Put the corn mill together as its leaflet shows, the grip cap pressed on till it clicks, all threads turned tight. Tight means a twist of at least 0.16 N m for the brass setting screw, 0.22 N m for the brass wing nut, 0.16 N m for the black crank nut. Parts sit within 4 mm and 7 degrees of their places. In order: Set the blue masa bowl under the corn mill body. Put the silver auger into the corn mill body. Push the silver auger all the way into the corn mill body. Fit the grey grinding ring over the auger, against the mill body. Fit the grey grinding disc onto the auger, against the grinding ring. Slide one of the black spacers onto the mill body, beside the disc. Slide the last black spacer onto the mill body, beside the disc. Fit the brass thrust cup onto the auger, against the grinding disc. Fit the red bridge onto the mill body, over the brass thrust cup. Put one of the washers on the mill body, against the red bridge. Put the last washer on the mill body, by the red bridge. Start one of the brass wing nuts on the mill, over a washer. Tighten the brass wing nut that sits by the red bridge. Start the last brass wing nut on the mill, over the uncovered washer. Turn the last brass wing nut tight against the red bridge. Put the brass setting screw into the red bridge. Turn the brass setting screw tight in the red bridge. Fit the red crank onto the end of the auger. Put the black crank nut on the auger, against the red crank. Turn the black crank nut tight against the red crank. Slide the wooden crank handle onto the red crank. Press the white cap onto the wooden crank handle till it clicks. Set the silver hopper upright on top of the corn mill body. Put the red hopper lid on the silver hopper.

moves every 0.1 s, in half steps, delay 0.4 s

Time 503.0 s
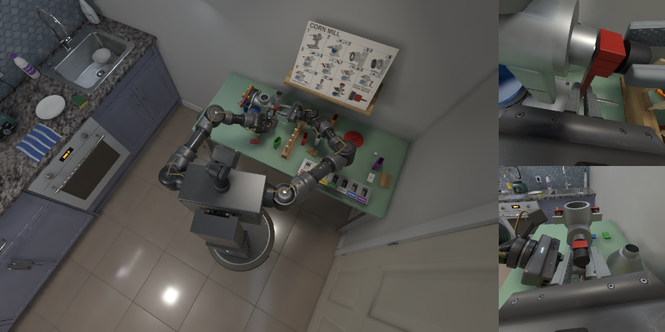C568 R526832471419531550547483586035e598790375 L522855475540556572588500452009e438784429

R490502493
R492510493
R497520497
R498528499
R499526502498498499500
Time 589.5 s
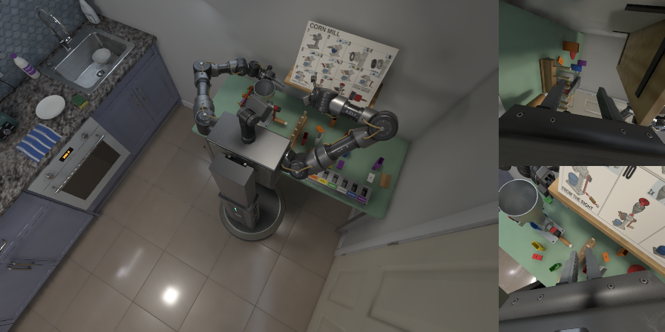C568 R561780446490583555592487536015e613719370 L535824502583525450517404480059e416793513

R594544450503482497500
R593548454503482499507
R591552458503482499500
R590556462502482501503
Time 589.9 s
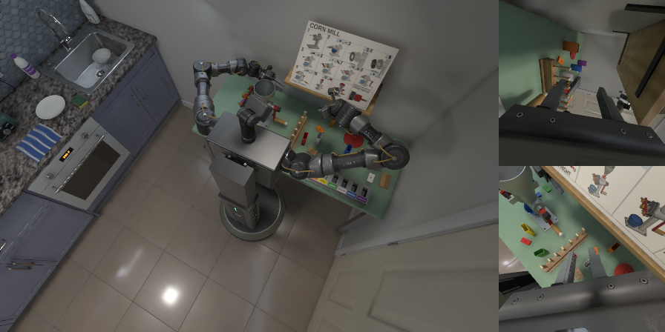C568 R578785436484581557587484547025e627739348 L535824502583525450517404480059e416793513

R591560466500482500500
R589564472500482500500
R587568478499482502500
R586572481499484502500
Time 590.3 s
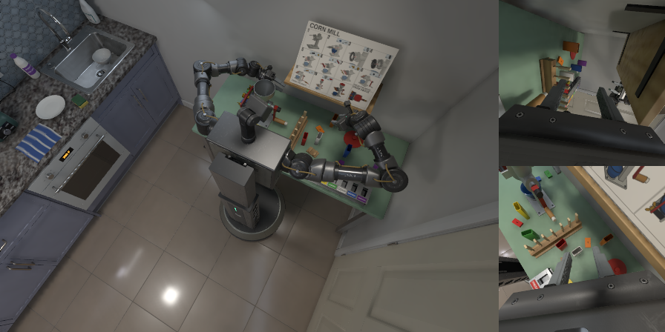C568 R599796425476579556579482558043e632760331 L535824502583525450517404480059e416793513

R584574487499484504500
R582576495501484504500
R581580503501484504500
R579582509498484506500e516484554
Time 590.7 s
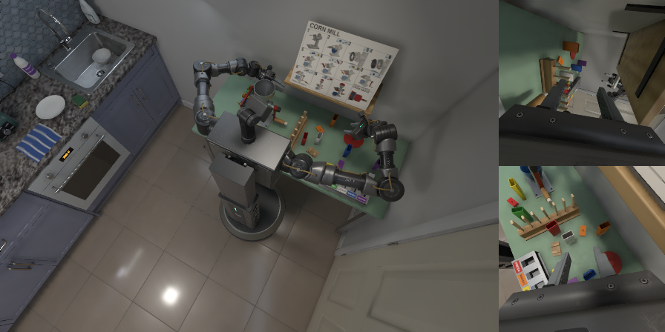C568 R617809419467579553571484568043e632772324 L535824502583525450517404480059e416793513

R577584516498486508500e518478575
R572584523498486508500
R564586531498486508500
R557588537495486509500
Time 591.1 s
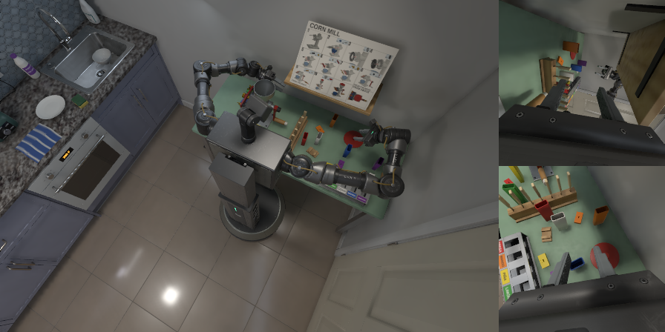C568 R631823418460577549565486575043e633775327 L535824502583525450517404480059e416793513

R546590546494488511500
R533592553496488511500
R501592555496490511500
R474582548497492510500e487560572
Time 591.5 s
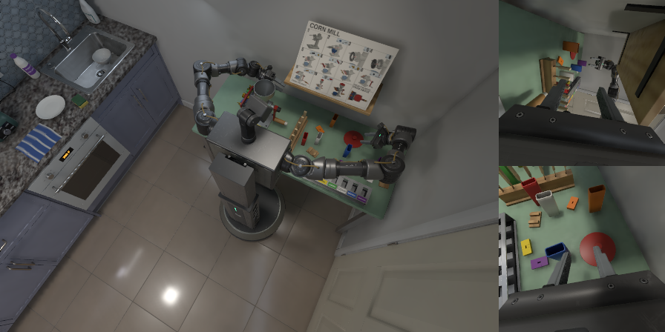C568 R648843422449575542557492582043e637772345 L535824502583525450517404480059e416793513

R471552531
R486518512
hold
hold
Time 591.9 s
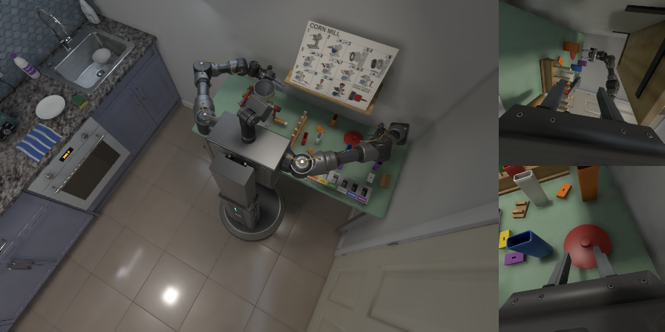C568 R652861432439571535550500587043e636781375 L535824503583525450517404480059e416793513

hold
hold
hold
R499500502
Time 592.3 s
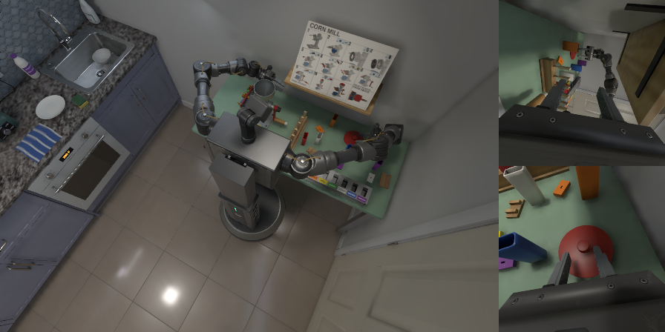C568 R650866434438571535549500587043e635785379 L535824502583525450517404480059e416793513

hold
R499500502
hold
hold
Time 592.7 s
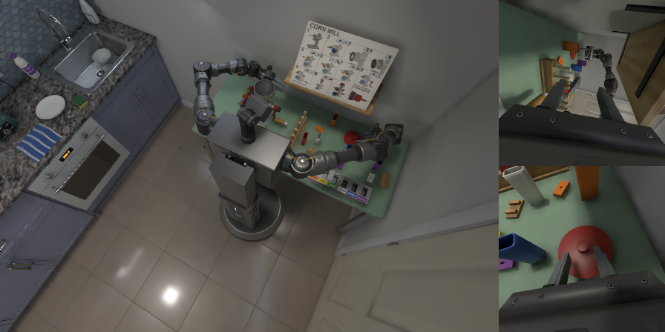C568 R650866435438571535549500587043e635785378 L535824502583525450517404480059e416793513

R492506506
R483516513500498500500
R476524515
R477524513
R485516508
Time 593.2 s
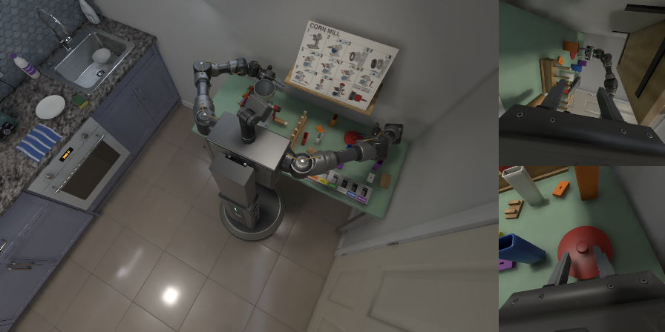C568 R650866435438571535549500587043e635785379 L535824502583525450517404480059e416793513

R492508504
hold
hold
hold
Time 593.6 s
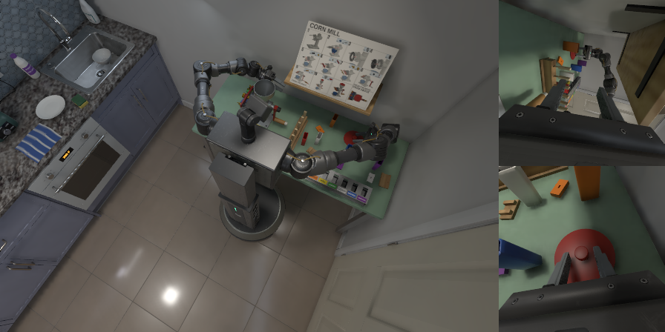C568 R646870438438571534549500587043e635788379 L535824502583525450517404480059e416793513

R500500500500500500460
R501498498500500500460
R499500497500500500460
R500500500500500500465
hold
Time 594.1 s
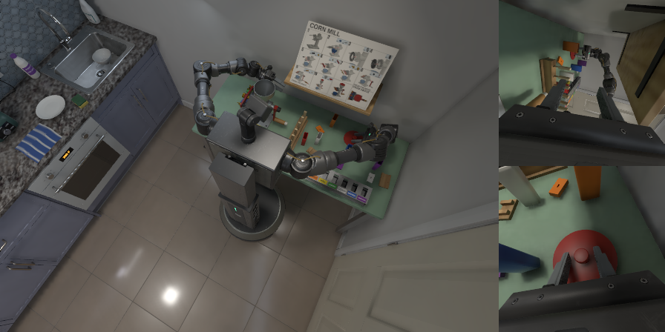C568 R645871438438571534549500587043e635788379 L535824502583525450517404480059e416793513

R500500500
R500490500
R500472500
R498464499
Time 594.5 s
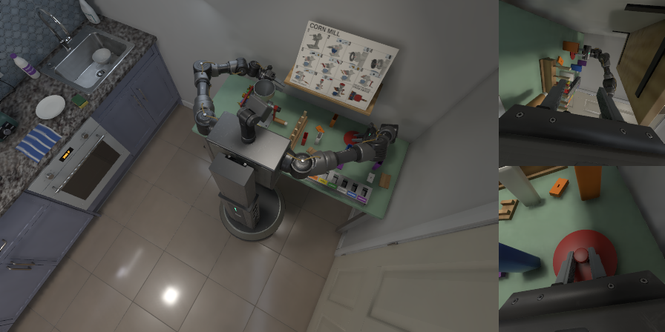C568 R645871438438571534549500587025e635788379 L535824502583525450517404480059e416793513

R498476499
hold
hold
R500500500
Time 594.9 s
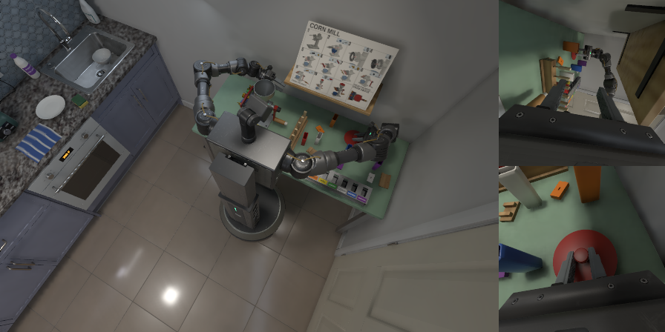C568 R645868438438571534549500587025e635787378 L535824502583525450517404480059e416793513

R498492499
R499452496
R499410491
R497386482
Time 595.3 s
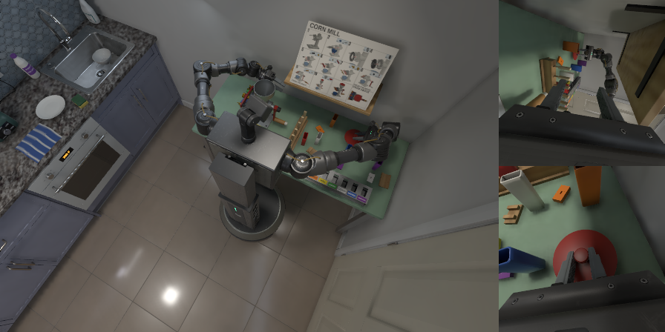C568 R645866438438571534549501587025e636785378 L535824502583525450517404480059e416793513

R492384472
R486384464
R479388460
R470392455
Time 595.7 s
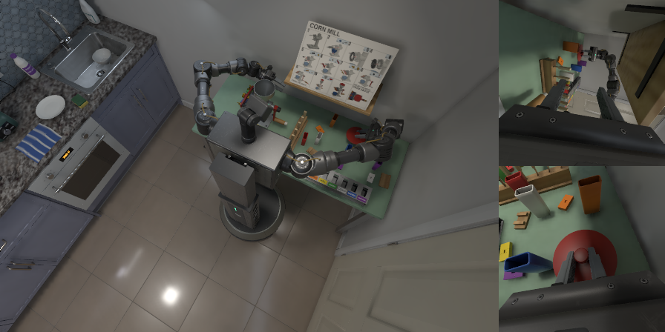C568 R645855437438571534549500587025e636779375 L535824502583525450517404480059e416793513

R462398450
R454400447
R446404447
R436410450
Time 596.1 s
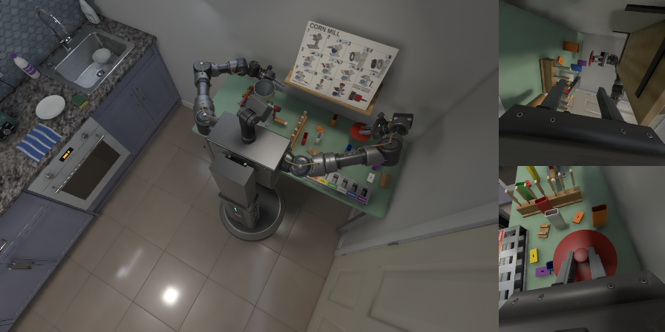C568 R642832430438571535549500587025e636764363 L535824502583525450517404480059e416793513

R429414454
R421420460
R412424465
R406428472
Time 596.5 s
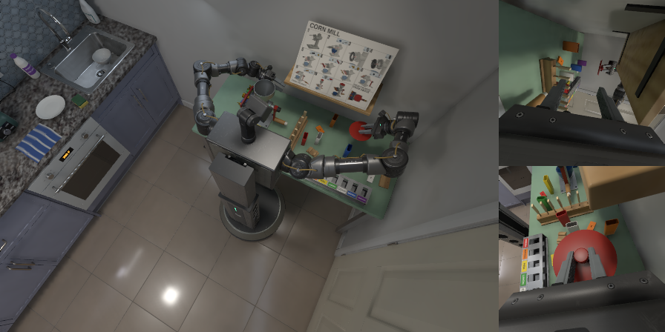C568 R632812420438571535549500587025e634757347 L535824502583525450517404480059e416793513

R404434479
R399438488501502503500
R396444498505506504500
R400450510512516508500
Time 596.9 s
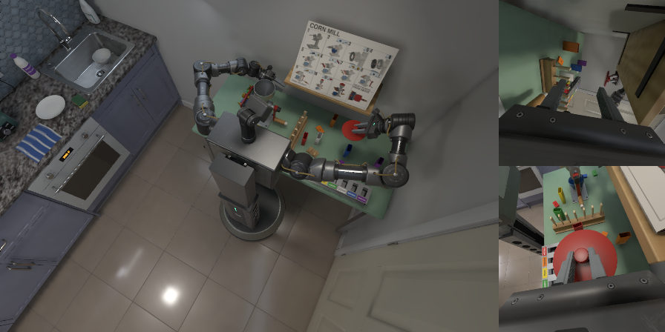C568 R616797412439571534549500587025e632758333 L535824502583525450517404480059e416793513

R404456517517522514500
R400458522515518513500
R394462529
R390468536496492499500
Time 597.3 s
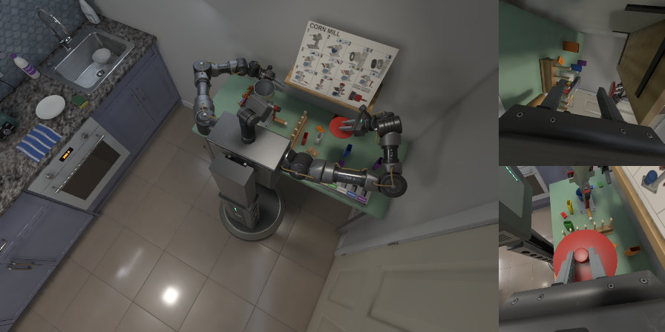C568 R598786411439570536550499586025e631762326 L535824502583525450517404480059e416793513

R388474542487482494500
R392480549486480491500
R394482554489484494500
R401486558494490498500
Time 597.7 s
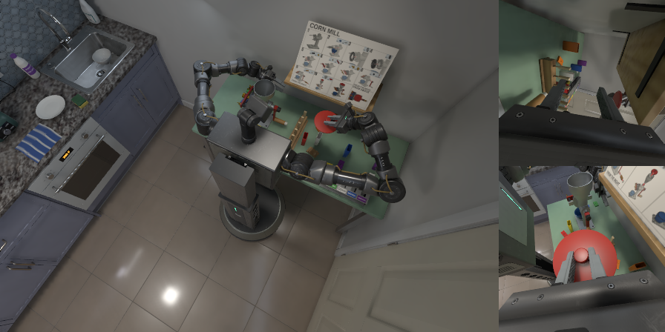C568 R576778416440564548560495580025e630765323 L536823502583525450517404480059e416793513

R403488565e472422607
R403490572e463428608
R403494578e457436612
R406498583e452448617
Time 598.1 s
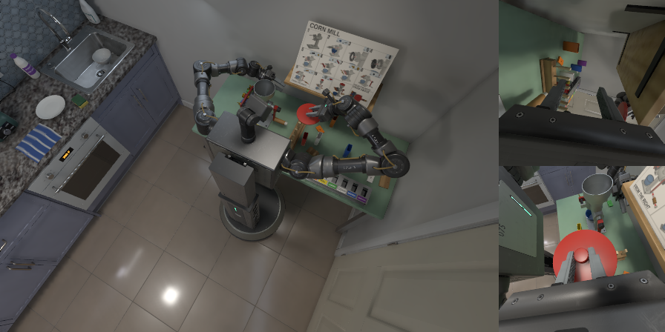C568 R555774426439571535549500587025e629745341 L535824502583525450517404480059e416793513

R414502586e445456617
R417506587e442466616
R419510589e438476614
R422514591e435488609
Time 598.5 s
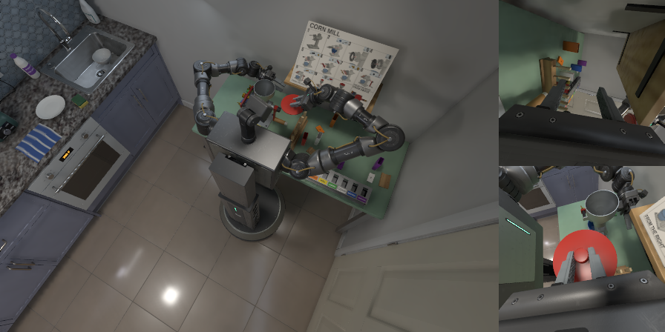C568 R536773440438571534548500588025e622730363 L535824502583525450517404480059e416793513

R426518594e432496606
R429526595e431504602
R434536594
R448556578
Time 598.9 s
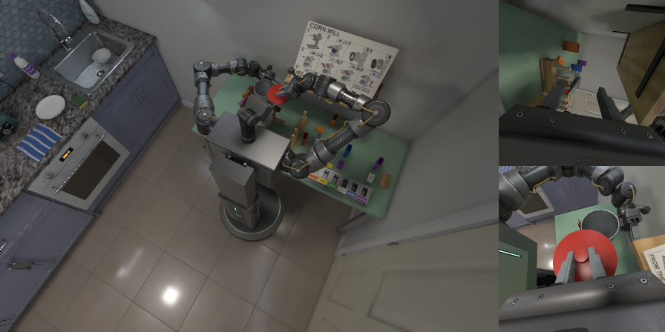C568 R520774458438571534548500588025e611723386 L535824502583525450517404480059e416793513

R464568560
R481550534
R494522513
hold
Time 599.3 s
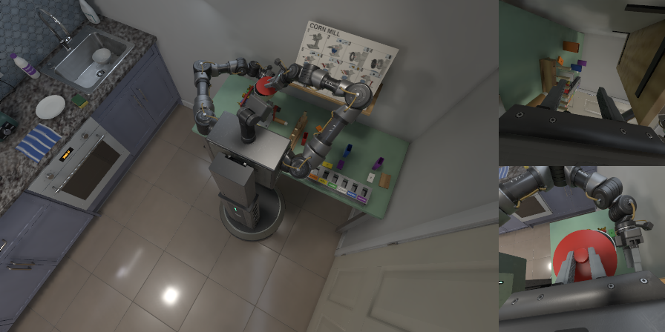C568 R506781476438571534548500588025e598723407 L535824502583525450517404480059e416793513

hold
hold
hold
R501506503
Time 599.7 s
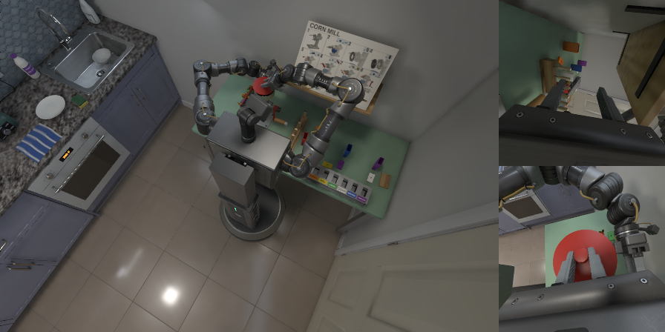C568 R503789483438571534548500588025e593728417 L535824503583525450517404480059e416793513

R501512503498500499500
R502516501
R502514501
R500512500
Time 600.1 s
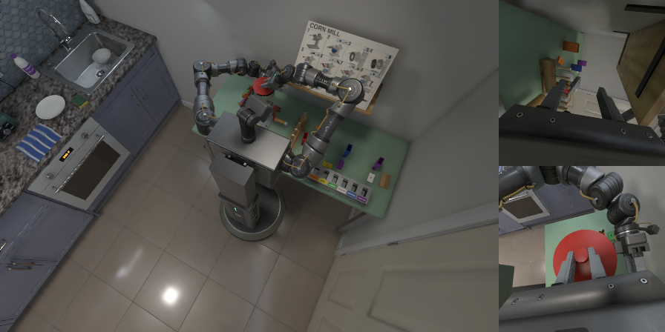C568 R503789483438571534548500587025e593729417 L535824502583525450517404480059e416793513

R500510500
R499508497
hold
R499500497
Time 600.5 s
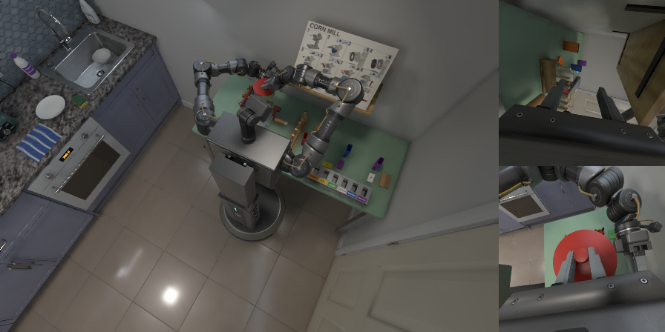C568 R503792483438571534548501587025e594730418 L535824502583525450517404480059e416793513

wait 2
R499502497
R499504497
R499506497
R498506499498498499511
R498502499
R503496497
R528464484
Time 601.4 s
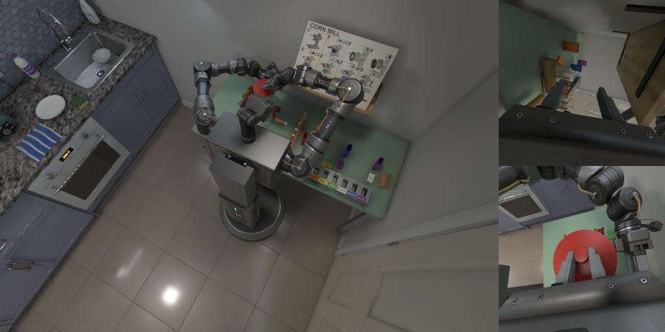C568 R503793483438571534549500587025e594731418 L535824502583525450517404480059e416793513

R556436470e537466436
R572418460
R570420460
R542450476500500500500
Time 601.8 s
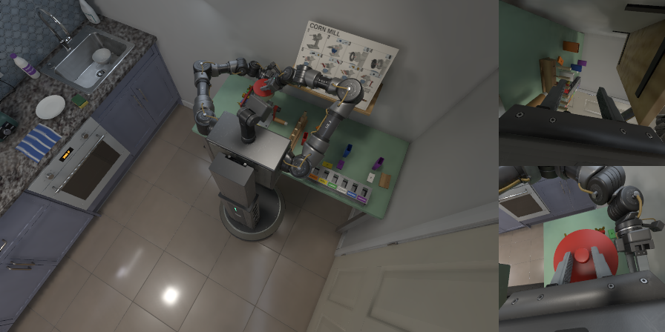C568 R503793483438571533548501588036e594731418 L535824502583525450517404480059e416793513

R514480494
R499500504
hold
hold
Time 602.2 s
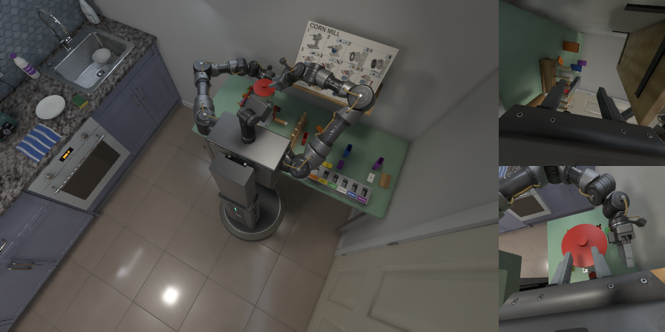C568 R516779476438571534548501588036e602725404 L535824502583525450517404480059e416793513

hold
hold
R501500496
hold
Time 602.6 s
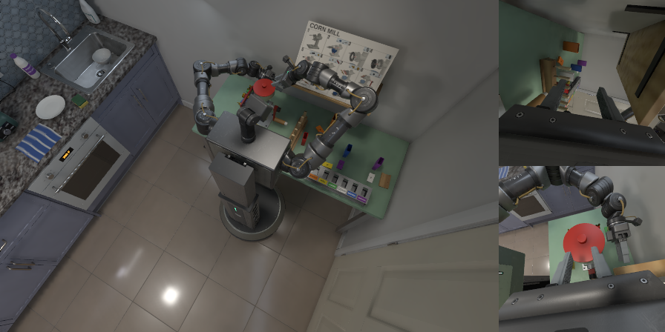C568 R517777475438571533548501588036e603724402 L535824503583525450517404480059e416793513

hold
hold
hold
hold
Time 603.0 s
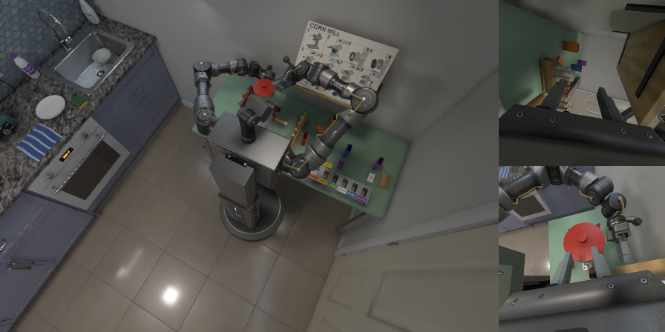C568 R518777475438571533548501588036e603724402 L535824502583525450517404480059e416793513

hold
hold
hold
hold
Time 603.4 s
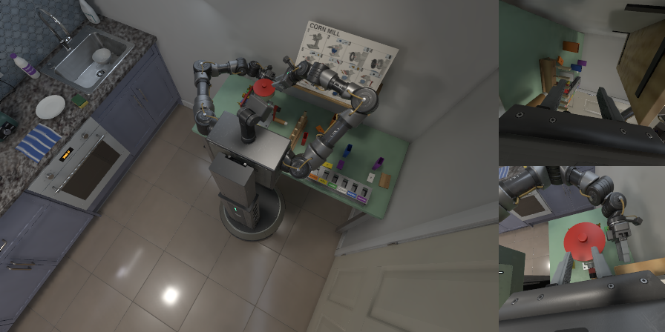C568 R518777474438571533548501588036e603724402 L535824502583525450517404480059e416793513

hold
hold
hold
hold
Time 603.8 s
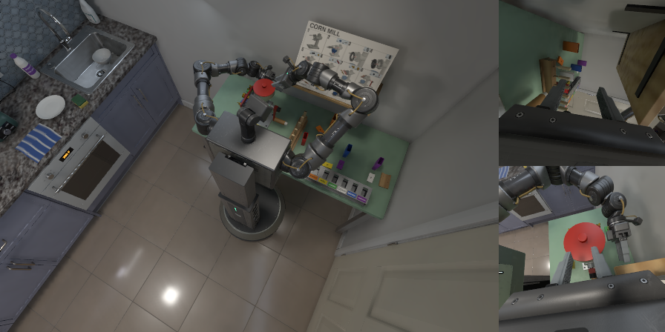C568 R518777474438571533548501588036e603724402 L535824502583525450517404480059e416793513

hold
hold
hold
hold
